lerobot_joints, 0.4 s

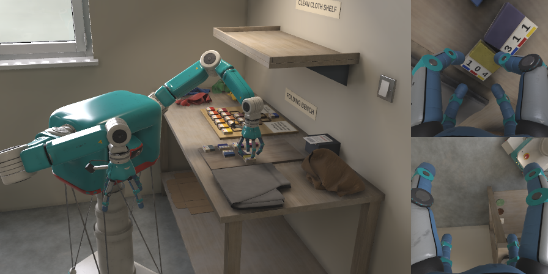R joints 87 81 -55 112 108 -102 -35, 419 -317 956, 0 1 -100, 0 100 1, 126, tips 0 -73 123, 72 0 123, 0 72 123, -72 0 123. L joints -43 144 33 96 -49 59 155, 455 402 853, 0 0 -100, -71 70 -1, 53, tips 0 33 123, 33 0 123, 0 -33 123, -33 0 123. Torso joints 296. Base. Camera 1274 -1111 1623, -53 76 -38, 82 58 1
{"right_j1.pos": 87.1, "right_j2.pos": 80.6, "right_j3.pos": -55.4, "right_j4.pos": 112.1, "right_j5.pos": 108.1, "right_j6.pos": -102.1, "right_j7.pos": -35.4, "right_grip.pos": 100, "right_thumb_x.pos": 0.0, "right_thumb_y.pos": -72.6, "right_thumb_z.pos": 123.2, "right_index_x.pos": 72.4, "right_index_y.pos": 0.0, "right_index_z.pos": 123.3, "right_middle_x.pos": 0.0, "right_middle_y.pos": 72.4, "right_middle_z.pos": 123.3, "right_ring_x.pos": -72.4, "right_ring_y.pos": 0.0, "right_ring_z.pos": 123.3, "left_j1.pos": -43.5, "left_j2.pos": 144.4, "left_j3.pos": 32.6, "left_j4.pos": 95.9, "left_j5.pos": -49.4, "left_j6.pos": 59.4, "left_j7.pos": 155.3, "left_grip.pos": 42, "left_thumb_x.pos": 0.0, "left_thumb_y.pos": 33.2, "left_thumb_z.pos": 123.2, "left_index_x.pos": 33.5, "left_index_y.pos": 0.0, "left_index_z.pos": 123.4, "left_middle_x.pos": 0.0, "left_middle_y.pos": -33.3, "left_middle_z.pos": 123.3, "left_ring_x.pos": -33.1, "left_ring_y.pos": 0.0, "left_ring_z.pos": 123.0, "t1.pos": 295.8, "forward.pos": 0.0, "left.pos": 0.0, "turn_left.pos": 0.0}

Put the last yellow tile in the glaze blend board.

{"right_j1.pos": 87.1, "right_j2.pos": 80.6, "right_j3.pos": -55.4, "right_j4.pos": 112.1, "right_j5.pos": 108.1, "right_j6.pos": -102.1, "right_j7.pos": -35.4, "right_grip.pos": 100, "right_thumb_x.pos": 0.0, "right_thumb_y.pos": -72.5, "right_thumb_z.pos": 123.2, "right_index_x.pos": 72.3, "right_index_y.pos": 0.0, "right_index_z.pos": 123.3, "right_middle_x.pos": 0.0, "right_middle_y.pos": 72.3, "right_middle_z.pos": 123.3, "right_ring_x.pos": -72.3, "right_ring_y.pos": 0.0, "right_ring_z.pos": 123.3, "left_j1.pos": -45.5, "left_j2.pos": 145.3, "left_j3.pos": 32.3, "left_j4.pos": 96.0, "left_j5.pos": -49.5, "left_j6.pos": 57.0, "left_j7.pos": 155.3, "left_grip.pos": 42, "left_thumb_x.pos": 0.0, "left_thumb_y.pos": 33.5, "left_thumb_z.pos": 123.2, "left_index_x.pos": 33.3, "left_index_y.pos": 0.0, "left_index_z.pos": 123.4, "left_middle_x.pos": 0.0, "left_middle_y.pos": -33.8, "left_middle_z.pos": 123.3, "left_ring_x.pos": -33.4, "left_ring_y.pos": 0.0, "left_ring_z.pos": 123.0, "t1.pos": 295.8, "forward.pos": -0.1, "left.pos": 0.0, "turn_left.pos": 0.0}
